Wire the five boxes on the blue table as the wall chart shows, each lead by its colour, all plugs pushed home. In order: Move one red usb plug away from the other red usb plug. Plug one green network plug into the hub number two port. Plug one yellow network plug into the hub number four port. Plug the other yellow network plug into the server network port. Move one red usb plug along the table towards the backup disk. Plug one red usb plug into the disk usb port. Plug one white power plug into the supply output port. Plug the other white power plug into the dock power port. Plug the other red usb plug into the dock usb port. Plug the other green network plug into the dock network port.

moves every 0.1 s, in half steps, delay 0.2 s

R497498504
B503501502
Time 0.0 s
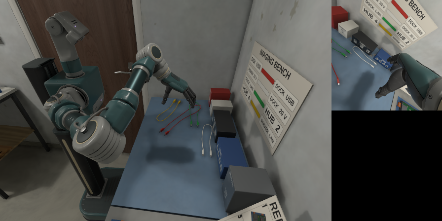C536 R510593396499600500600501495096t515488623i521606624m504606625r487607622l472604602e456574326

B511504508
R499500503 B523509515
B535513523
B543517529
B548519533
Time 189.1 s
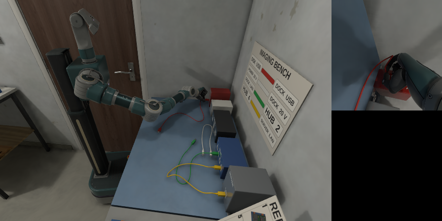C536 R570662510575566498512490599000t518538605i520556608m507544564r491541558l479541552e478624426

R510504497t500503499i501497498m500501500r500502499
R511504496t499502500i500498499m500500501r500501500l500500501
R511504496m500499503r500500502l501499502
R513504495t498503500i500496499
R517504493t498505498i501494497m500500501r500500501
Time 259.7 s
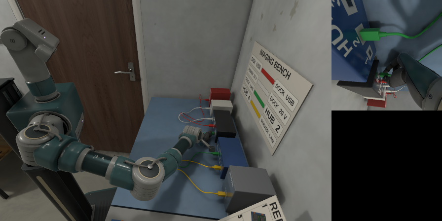C536 R559662419572512569480598505000t509537623i516555626m507545563r490543556l478542551e482612323

R522488499504502503500
R525488500
R525490500504502498500
R523490501
hold
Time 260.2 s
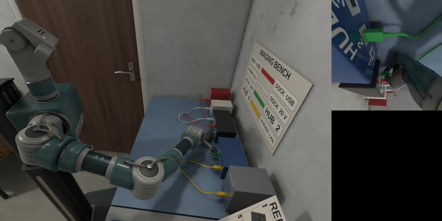C536 R561662418571513569476597507000t505540621i516557627m507545563r490543556l478542551e482612323

R521490500
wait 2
R520490498t515533482i510456472
R521490497t515535481i510454470
R523490496
R523492496
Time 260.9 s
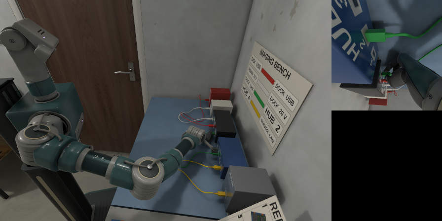C536 R561662418571512569476597508000t504542621i516558627m507545563r490543556l478542551e482613323

R526494497
R526494497
hold
hold
R521496497
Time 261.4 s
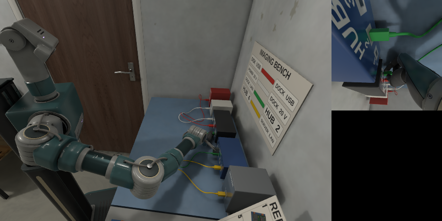C536 R563661418571512570476597508000t502545619i515561627m507545563r490543556l478542551e483613324

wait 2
R521494497499504498500
R523494496498504501500
R523492496499502503500
R522492495501502502500
hold
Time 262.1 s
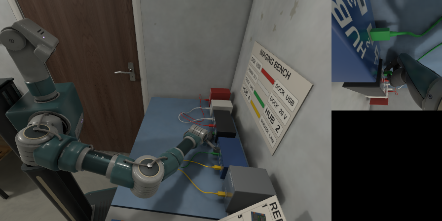C536 R563661418571514569473596508000t501546619i515561627m507545563r490543556l478542551e483613324

hold
R506496499t514522490i508459480
R495500503t505508498i502485496
R489500504t500499500i500501500
R487498505498502496500i500502500
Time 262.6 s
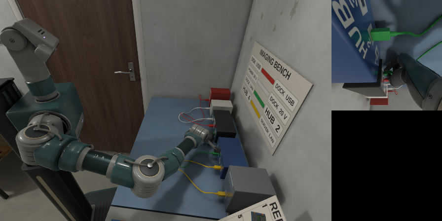C536 R563661418570514569472596509000t501546619i516561628m507545563r490543556l478542551e483613324

R485498506493502499500t501500499i500502500
R483498507487500500500t500500499i499502499
R480496509476500502500t502495501i499506499m500500502r500499501l500499501
R477498508466500505500t508486504i499506498r500499502e513460532
R475494509460500506500t514483505i500502499m500499507r500498506l501498505
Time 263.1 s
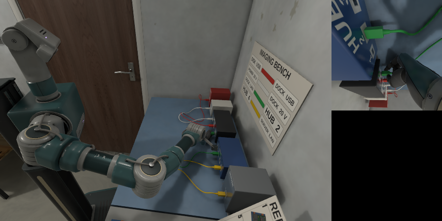C536 R560661419571518568473596503000t501543619i515565627m507545563r490543556l478542551e483611324

R477494508460500506500t510490503i500498499m500499504r500499504l500499504
R480494509459500504500m500499507
R483496507459500504500t501501501i500497500m500500505r500498503l501499503
R489496506460500506500t501501501i500498500m500500505r500498503
R492496507460502506500r500499503l501499503
